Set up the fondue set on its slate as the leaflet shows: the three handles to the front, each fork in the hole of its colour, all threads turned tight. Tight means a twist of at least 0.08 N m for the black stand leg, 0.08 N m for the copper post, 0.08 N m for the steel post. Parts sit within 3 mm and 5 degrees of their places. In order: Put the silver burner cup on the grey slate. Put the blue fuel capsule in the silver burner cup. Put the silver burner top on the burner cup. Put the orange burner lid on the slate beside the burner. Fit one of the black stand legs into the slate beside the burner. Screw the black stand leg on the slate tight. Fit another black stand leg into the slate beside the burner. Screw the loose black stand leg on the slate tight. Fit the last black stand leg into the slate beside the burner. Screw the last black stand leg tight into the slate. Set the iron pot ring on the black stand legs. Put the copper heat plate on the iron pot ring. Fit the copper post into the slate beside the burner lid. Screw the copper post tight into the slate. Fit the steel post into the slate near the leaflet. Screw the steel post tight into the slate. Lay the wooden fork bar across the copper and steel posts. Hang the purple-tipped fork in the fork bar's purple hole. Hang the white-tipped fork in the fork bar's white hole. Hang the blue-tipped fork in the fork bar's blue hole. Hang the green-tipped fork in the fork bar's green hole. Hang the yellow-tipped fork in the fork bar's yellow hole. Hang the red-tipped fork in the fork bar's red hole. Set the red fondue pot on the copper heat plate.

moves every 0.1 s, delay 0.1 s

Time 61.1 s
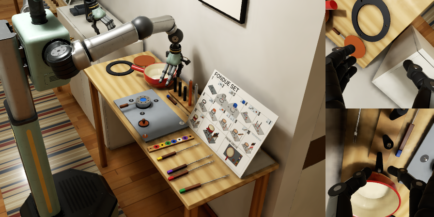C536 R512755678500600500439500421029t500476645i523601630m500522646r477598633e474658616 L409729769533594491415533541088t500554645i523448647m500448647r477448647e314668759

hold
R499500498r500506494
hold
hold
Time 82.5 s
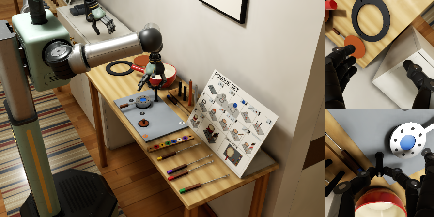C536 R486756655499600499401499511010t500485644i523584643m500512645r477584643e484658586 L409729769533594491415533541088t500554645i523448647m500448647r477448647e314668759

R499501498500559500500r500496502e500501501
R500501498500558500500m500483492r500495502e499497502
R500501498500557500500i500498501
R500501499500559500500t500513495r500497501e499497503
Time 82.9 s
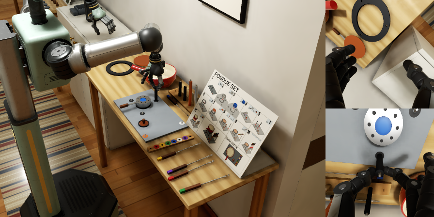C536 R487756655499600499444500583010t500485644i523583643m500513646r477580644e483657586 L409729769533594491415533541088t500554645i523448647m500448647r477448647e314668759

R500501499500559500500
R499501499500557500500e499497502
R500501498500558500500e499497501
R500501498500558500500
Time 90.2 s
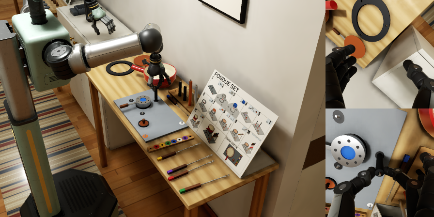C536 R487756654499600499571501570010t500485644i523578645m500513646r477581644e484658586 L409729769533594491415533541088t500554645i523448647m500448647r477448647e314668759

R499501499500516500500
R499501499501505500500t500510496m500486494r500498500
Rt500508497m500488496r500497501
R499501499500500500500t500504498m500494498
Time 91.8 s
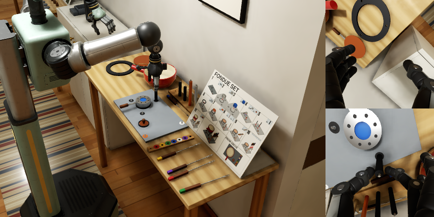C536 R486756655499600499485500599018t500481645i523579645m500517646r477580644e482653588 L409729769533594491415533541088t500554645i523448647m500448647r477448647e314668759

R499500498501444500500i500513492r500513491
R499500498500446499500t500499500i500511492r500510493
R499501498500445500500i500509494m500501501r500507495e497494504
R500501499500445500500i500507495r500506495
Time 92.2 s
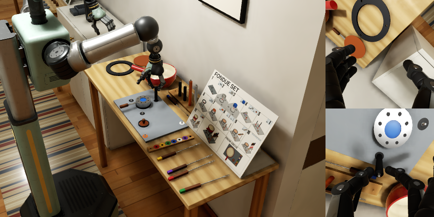C536 R486756654500600500412500547020t500480645i523596634m500518646r477597633e480648589 L409729769533594491415533541088t500554645i523448647m500448647r477448647e314668759

R500501498500445500500i500505496m500501500r500504497e500500501
R500500498500445500500
R500501498501445500500e501502499
R500501499501446500500i500502498
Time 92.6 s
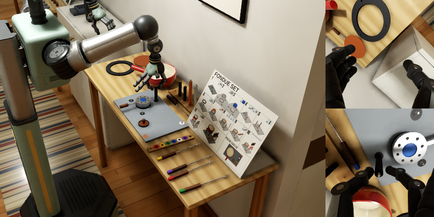C536 R486756654499600499406499466021t500480645i523601631m500518646r477603629e480647590 L409729769533594491415533541088t500554645i523448647m500448647r477448647e314668759

R500501498500445499500i500503497e501503500
R500500498500444499500
R499501498500445500500e500499500
R500500499501446500500
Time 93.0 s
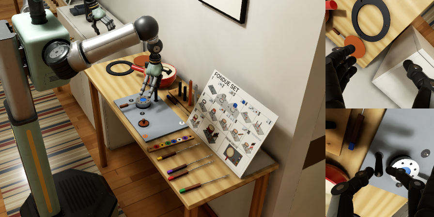C536 R486756654499600499461499408021t500480645i523600631m500519646r477603629e480647589 L409729769533594491415533541088t500554645i523448647m500448647r477448647e314668759

R500501499501445500500e500501500
R500501499500444500500e500502501
R500501499500445500500e500501501
R500500499500445499500e500499501
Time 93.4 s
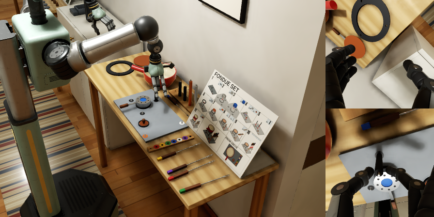C536 R487756654499600500540500408021t500480645i523600631m500519646r477603629e480647589 L409729769533594491415533541088t500554645i523448647m500448647r477448647e314668759

R500500499500447499500
R500501499500456500500
R500501499500469500500
R499500499501483500500
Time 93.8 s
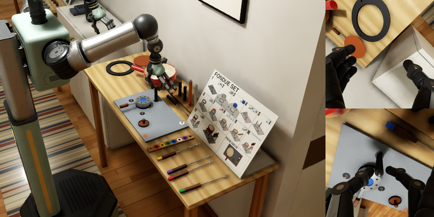C536 R487756654499600499590500456021t500480645i523600631m500519646r477603629e479646590 L409729769533594491415533541088t500554645i523448647m500448647r477448647e314668759

hold
R500501498
hold
hold
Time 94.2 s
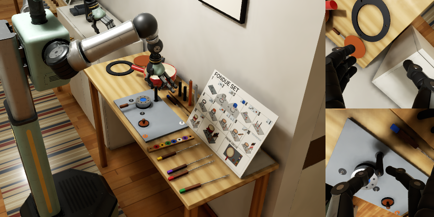C536 R487756654499600500594501465021t500480645i523600631m500519646r477603629e479645590 L409729769533594491415533541088t500554645i523448647m500448647r477448647e314668759

hold
R499501498499500500500t500504500i500502498m500497500
Rt500505500m500496500
Rt500505500m500496500
R500501498500502500500t500505500m500496500
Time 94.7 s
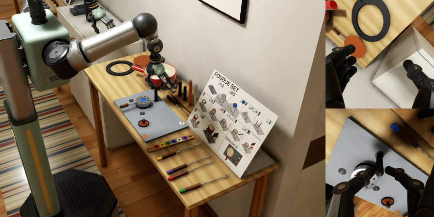C536 R487756654499600499594500465017t500482645i523600632m500517646r477603629e479645591 L409729769533594491415533541088t500554645i523448647m500448647r477448647e314668759

R500501498500511500500t500500499m500496500
R500501498500523500500t500502499m500499500
R500501498500538500500t500509496i500502498m500489495r500499501
R500501499500549500500t500517493i500499501m500478489r500496504
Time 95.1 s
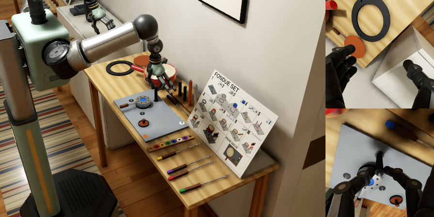C536 R486756654499600499586500450013t500483645i523599632m500514647r477603629e480646590 L409729769533594491415533541088t500554645i523448647m500448647r477448647e314668759

R500501499500554500500t500522489i500495504m500471484r500492506e504510496
R500500499500555500500i500494505m500473485r500492506
R500500498500554499500t500521490i500493505r500494505
R501500498500555499500r500493504
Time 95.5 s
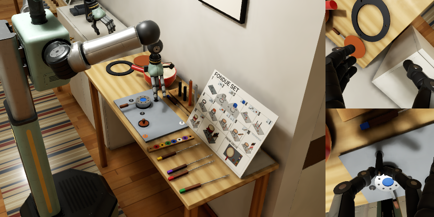C536 R486756654498600499516499401009t500485644i523595636m500512645r477595635e482651588 L409729769533594491415533541088t500554645i523448647m500448647r477448647e314668759

R501500497500555500500i500496503r500493504e503510497
R500501497499555500500i500495503r500493504
R500501497499554500500r500493504
R500500497499556500500i500498501r500493504e501505500
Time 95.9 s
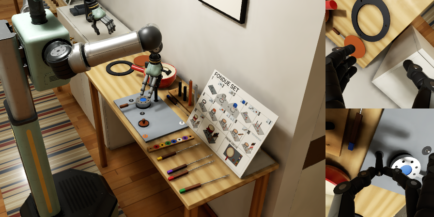C536 R486756655499600499439499421009t500485644i523588640m500512645r477587640e483656587 L409729769533594491415533541088t500554645i523448647m500448647r477448647e314668759

R500500496500555500500i500497502r500493504e499497501
R500501496499554500500i500496502r500494503e500499500
R499501496499556500500e499497502
R499501496499556500500i500499501r500497501e499497503
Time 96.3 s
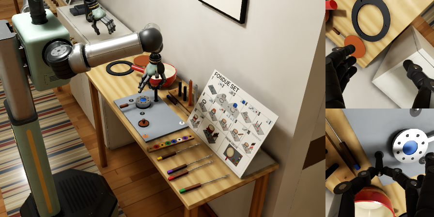C536 R486756655499600500400499490009t500485644i523584643m500512645r477580644e484658586 L409729769533594491415533541088t500554645i523448647m500448647r477448647e314668759

R499500496499555500500i500498501e500501501
R498501496499554500500e500499501
R498501496499555500500i500502499e500500501
R498501496499553500500i500501499e499496502
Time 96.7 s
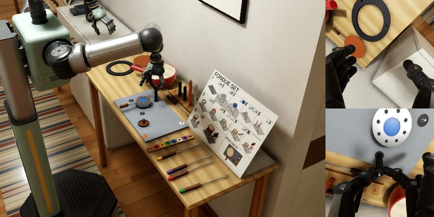C536 R487756655499600499426500567009t500485644i523582644m500512645r477577645e484658586 L409729769533594491415533541088t500554645i523448647m500448647r477448647e314668759

R497500496500542500500e499497501
R497500497500532500500i500501499e500500501
R497501497500526501500i500499500m500472485
R497500498500524500500i500497501
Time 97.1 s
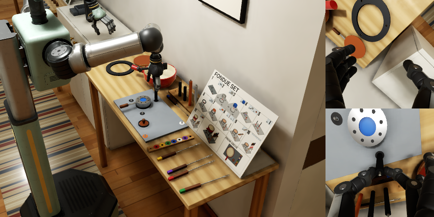C536 R487756655499600499477500597009t500486644i523584643m500513645r477577645e484658586 L409729769533594491415533541088t500554645i523448647m500448647r477448647e314668759

R497500498500523500500e499499503
R497501498500523501500i500496502e498494504
R497500498499523501500
R497500499499523500500
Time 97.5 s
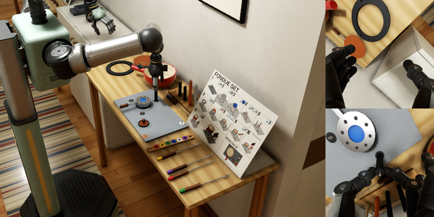C536 R487756654499600499512501599009t500486644i523580644m500513646r477577645e484658586 L409729769533594491415533541088t500554645i523448647m500448647r477448647e314668759

R497500499500522500500e500501501
R497500499500521500500
R497500499500513500500
hold
